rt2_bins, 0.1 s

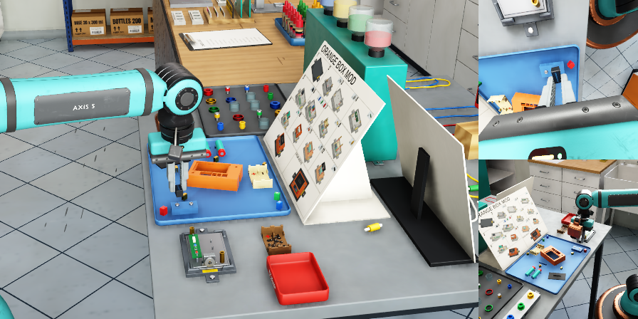R 386 175 72, -2 12 -99, -99 -15 0, 13. Camera 355 -1066 756, 11 89 -45, 99 -12 1

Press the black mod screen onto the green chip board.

0 132 110 128 129 128 124 255
